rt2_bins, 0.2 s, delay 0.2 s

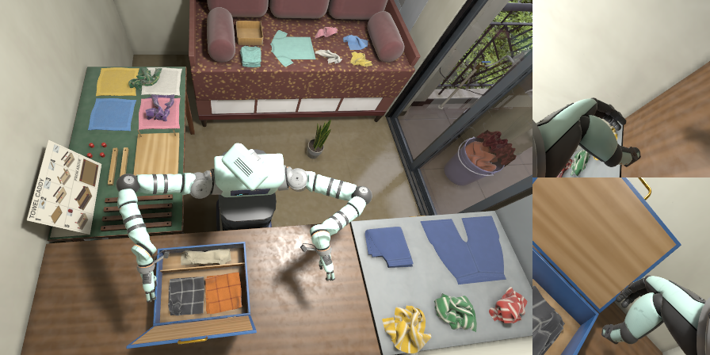R 543 -428 252, 25 0 -97, 97 0 25, 41, tips 13 13 104, 18 66 106, 3 66 105. L 537 301 251, 24 8 -97, -91 -33 -25, 40, tips 13 -13 104, 18 -65 105, 4 -66 105. Base. Camera 710 -104 1580, -44 13 -89, 10 99 9

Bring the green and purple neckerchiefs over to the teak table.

0 128 128 128 128 128 128 127 128 128 128 128 128 128 128 128 128 129 128 128 128 128 128 127 128 128 128 128 128 128 128 128 128 125 126 122
